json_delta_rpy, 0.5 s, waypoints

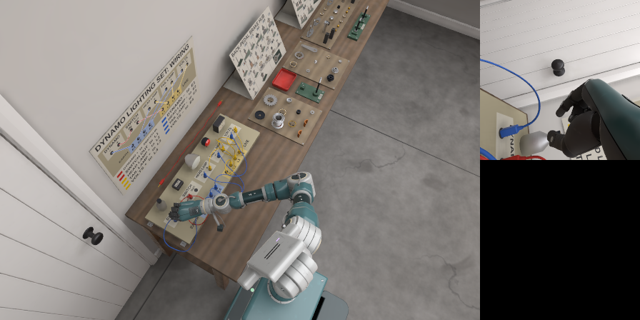R 551 -133 96, 76 7 -64, 33 81 48, 13, tips 15 27 124, 15 66 125, 7 44 74, -10 41 66, -21 39 59. Base. Camera 112 157 1482, 20 -41 -89, -88 -48 2

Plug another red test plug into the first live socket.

{"arm": {"position": {"x": 34.8, "y": -5.0, "z": 29.3}, "rotation": {"roll": 19.1, "pitch": 19.8, "yaw": -19.0}, "grip": 0.14, "thumb": {"thumb_x": 0.0, "thumb_y": 0.1, "thumb_z": 0.0}, "index": {"index_x": -0.1, "index_y": -0.4, "index_z": 0.0}, "middle": {"middle_x": -0.1, "middle_y": 0.2, "middle_z": -0.4}, "ring": {"ring_x": -0.1, "ring_y": 0.0, "ring_z": -0.6}, "little": {"little_x": 0.9, "little_y": -0.1, "little_z": -0.8}}}
